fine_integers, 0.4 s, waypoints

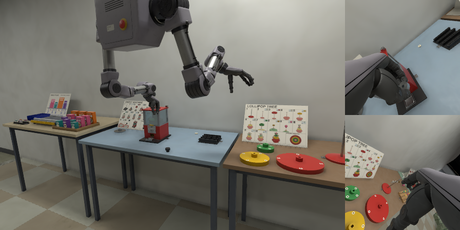R 480 -354 434, 5 -38 -92, 70 -64 30, 96, tips 15 -12 123, 26 105 124, 5 106 125, -16 106 122, -40 102 103. L 406 250 250, 0 0 -100, -99 -13 0, 16, tips 15 -30 124, 22 -61 125, 5 -62 126, -12 -42 56, -28 -39 51. Base. Camera -694 -764 524, 77 60 -20, 61 -79 -4
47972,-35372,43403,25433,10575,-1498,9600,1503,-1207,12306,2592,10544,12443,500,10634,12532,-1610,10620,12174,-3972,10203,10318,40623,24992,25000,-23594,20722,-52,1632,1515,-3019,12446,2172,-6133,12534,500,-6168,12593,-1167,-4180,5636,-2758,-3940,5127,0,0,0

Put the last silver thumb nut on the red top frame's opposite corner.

47976,-35368,43425,25429,10572,-1498,9600,1499,-1201,12307,2591,10539,12445,500,10631,12533,-1610,10615,12175,-3972,10200,10320,42015,29293,28920,-28110,14030,61,184,1624,-4680,11939,2078,-5443,12313,500,-5180,12181,-1153,-4177,5632,-2736,-3951,5112,1,10,0
